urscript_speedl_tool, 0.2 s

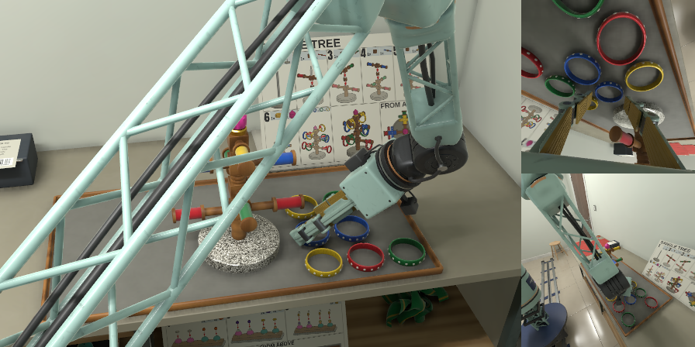R 115 798 974, -52 78 34, -56 0 -83, 82. Camera 1642, 1 57 82, 100 -1 0

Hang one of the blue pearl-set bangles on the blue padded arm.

speedl(in_tool([0.007, -0.001, 0.016, 0.00, 0.00, 0.00]), a=5)
rq_move(137)
